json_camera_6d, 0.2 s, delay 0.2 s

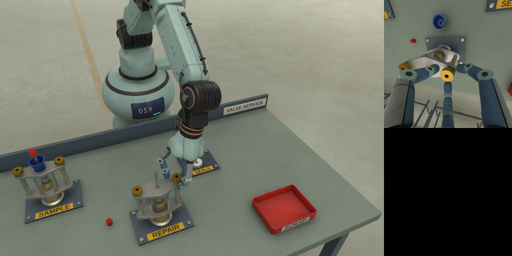R -40 136 803, -24 83 50, 96 29 -2, 39, tips 0 -28 147, 24 14 147, -24 14 147. Base. Camera 1566, 0 -79 -61
{"arm": {"position": [-0.040, 0.136, 0.803], "rotation": [0.158, -0.478, 0.864, 0.958, 0.285, -0.018], "gripper": 0.039, "thumb": [0.000, -0.028, 0.147], "index": [0.024, 0.014, 0.147], "middle": [-0.024, 0.014, 0.147]}, "base": [0.000, 0.000, 0.000]}

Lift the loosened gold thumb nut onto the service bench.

{"arm": {"position": [-0.041, 0.136, 0.803], "rotation": [0.851, -0.074, 0.520, 0.468, 0.554, -0.688], "gripper": 0.039, "thumb": [0.000, -0.028, 0.147], "index": [0.024, 0.014, 0.147], "middle": [-0.023, 0.014, 0.146]}, "base": [0.000, 0.000, 0.000]}
